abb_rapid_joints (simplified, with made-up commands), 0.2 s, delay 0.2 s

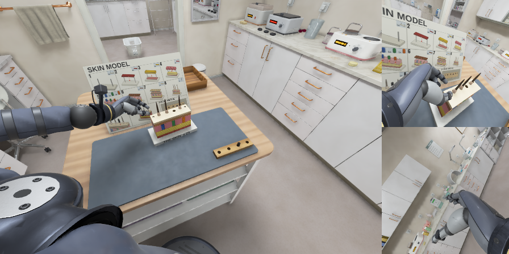R joints 63 102 -16 143 -137 101 -16, 375 -474 523, 98 -20 0, -20 -97 -11, 96, tips 15 -12 123, 21 106 124, 4 106 125, -13 107 122, -28 104 102. L joints 58 106 -82 125 6 -12 151, 471 395 167, 53 -65 -55, -78 -63 -1, 12, tips 15 -28 124, 15 -66 125, 7 -44 74, -10 -41 66, -21 -39 59. Torso joints 697. Base. Head 25 47. Camera 123 33 559, 62 29 -73, 42 -91 0
T_ROB_R: MoveAbsJ [62.8,102.5,-16.4,142.6,-137.1,101.3,-15.8], v10, fine, tool0;
T_ROB_R: g_MoveTo 96.0;
T_ROB_R: Set_thumb [14.9,-12.0,123.1];
T_ROB_R: Set_index [21.1,105.7,124.2];
T_ROB_R: Set_middle [3.9,106.3,125.3];
T_ROB_R: Set_ring [-12.5,106.7,121.6];
T_ROB_R: Set_little [-28.1,104.4,102.2];
T_ROB_L: MoveAbsJ [57.6,105.8,-81.8,125.3,5.7,-11.6,150.9], v10, fine, tool0;
T_ROB_L: g_MoveTo 12.3;
T_ROB_L: Set_thumb [15.5,-27.7,124.1];
T_ROB_L: Set_index [15.0,-66.1,125.4];
T_ROB_L: Set_middle [6.7,-43.8,74.1];
T_ROB_L: Set_ring [-9.9,-40.7,65.8];
T_ROB_L: Set_little [-21.0,-39.3,59.5];
Set_torso [697.1];
Set_base [0.0,0.0,0.0];
Set_head [24.7,46.6];

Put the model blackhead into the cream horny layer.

T_ROB_R: MoveAbsJ [62.8,102.4,-16.2,142.6,-137.1,101.5,-15.8], v10, fine, tool0;
T_ROB_L: MoveAbsJ [64.7,105.7,-87.6,125.3,14.1,-11.8,141.5], v150, fine, tool0;
T_ROB_L: g_MoveTo 12.2;
T_ROB_L: Set_thumb [15.8,-27.8,124.3];
T_ROB_L: Set_index [14.8,-65.8,125.4];
T_ROB_L: Set_middle [6.6,-43.5,74.6];
T_ROB_L: Set_ring [-10.0,-40.8,66.0];
T_ROB_L: Set_little [-21.0,-39.7,58.9];
Set_head [24.5,46.6];
